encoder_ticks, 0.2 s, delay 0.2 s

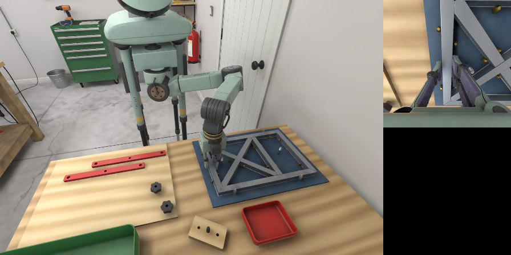R joints -71 101 80 110 77 96 143, 666 115 879, 0 0 -100, 7 100 0, 19. Torso joints 589. Base. Camera 1090 -78 1428, -75 21 -63, 28 96 -2
1239,3192,2955,3304,2920,3139,3675,19,589,0,0,2048

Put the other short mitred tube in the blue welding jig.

1239,3192,2956,3305,2921,3138,3675,34,589,0,0,2048
